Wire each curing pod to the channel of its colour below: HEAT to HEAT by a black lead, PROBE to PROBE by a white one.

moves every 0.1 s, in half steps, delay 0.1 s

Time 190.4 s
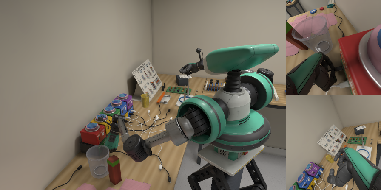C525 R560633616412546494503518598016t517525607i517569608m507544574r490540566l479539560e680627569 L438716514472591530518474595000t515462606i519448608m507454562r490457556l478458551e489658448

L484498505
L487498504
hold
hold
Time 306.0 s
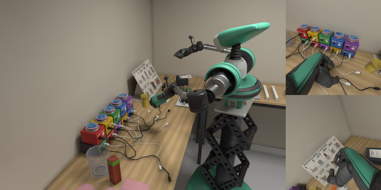C525 R564633713418547468473518595016t517525607i517569608m507544574r490540566l479539560e693627704 L515677590491577563594487530021t515478625i515428625m507456574r490460566l479461560e562621486

L474470511502476496500
L477476511501488498500
L483482507
L492488503
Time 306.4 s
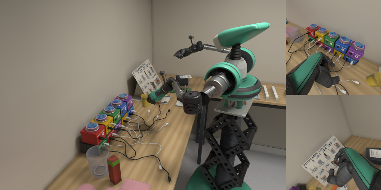C525 R564633713418547468473518595016t517525607i517569608m507544574r490540566l479539560e693627704 L509671593482576563587483546021t515478625i515428625m507456574r490460566l479461560e557626491

hold
L500500500
hold
hold
hold
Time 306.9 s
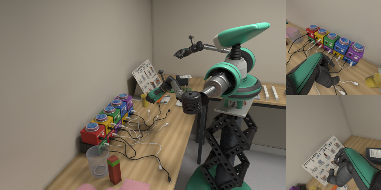C525 R564633713418547468473518595016t517525607i517569608m507544574r490540566l479539560e693627704 L508669593482576563587483546021t515478625i515428625m507456574r490460566l479461560e557626492

B500498505
B499494518
B499488536
B499483551
B499480558
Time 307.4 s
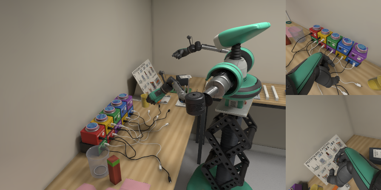C525 R559633710419547464468518593016t517525607i517569608m507544574r490540566l479539560e688627708 L509670587479576562585482550021t515478625i515428625m507456574r490460566l479461560e563626489

B499480558
B499483551
B499488537
B499494518
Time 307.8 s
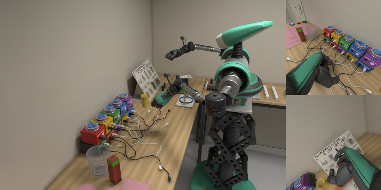C525 R545633702427546450453518586016t517525607i517569608m507544574r490540566l479539560e672627721 L516669572469576557575483564021t515478625i515428625m507456574r490460566l479461560e586626484

hold
hold
hold
hold
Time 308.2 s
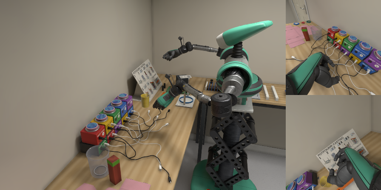C525 R542633699428547448451518585016t517525607i517569608m507544574r490540566l479539560e669627723 L518669569467576556573483566021t515478625i515428625m507456574r490460566l479461560e590626483

hold
Lt500501500i500499501
Lt500506501i499492502
Lt500518501i499481501
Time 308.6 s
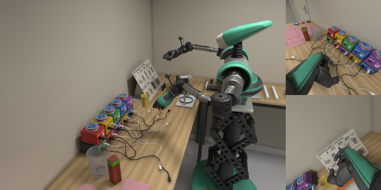C525 R542633700428547448451518585016t517525607i517569608m507544574r490540566l479539560e669627723 L518669569467576556573483566021t515478625i515428625m507456574r490460566l479461560e590626483

Lt500528500i500473499
Lt500527498i501475497
Lt500518497
hold
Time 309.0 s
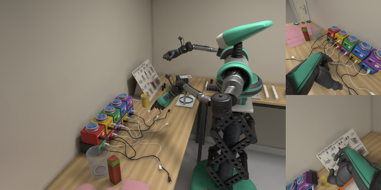C525 R542633700428547448451518585016t517525607i517569608m507544574r490540566l479539560e669627723 L518669569467576556573483566061t515504625i515400626m507456574r490460566l479461560e590626483

hold
hold
hold
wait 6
L506492505t501498501i500508502
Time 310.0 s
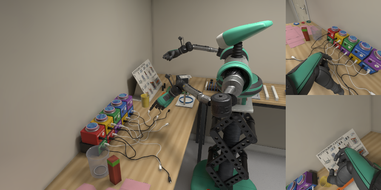C525 R542633700428547448451518585016t517525607i517569608m507544574r490540566l479539560e669627723 L518669569467576556573483566072t515512623i515395624m507456574r490460566l479461560e590626483

L512490513500504500500t501493502i500513502
L514504516498518504500t500489501i499516497
L514522516495530504500t500487501i500512494
L513532514495536504500i500510487
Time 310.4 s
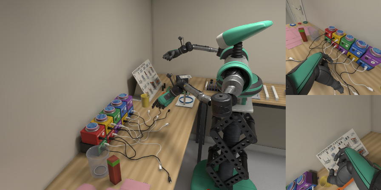C525 R542633700428547448451518585016t517525607i517569608m507544574r490540566l479539560e669627723 L520670572471576558579485560056t515505625i515411624m507456574r490460566l479461560e590626483

L512534513495536504500i501511485
L512534513495536504500t500498497i501510489
L511534514495536504500t500495493i502510495
L511534514495536506500t500490485i501506499
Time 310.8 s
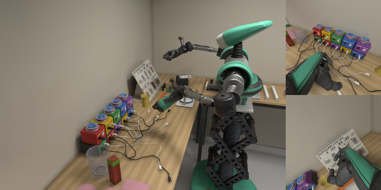C525 R542633700428547448451518585016t517525607i517569608m507544574r490540566l479539560e669627723 L523677575485578561592489537040t516496624i516425608m507456574r490460566l479461560e593624481

L509534513495536506500t500489484i500505500
L509534513495536504500t500490488i500503500
L509536513495536504500t501490495
L510536512495536504500t501492499
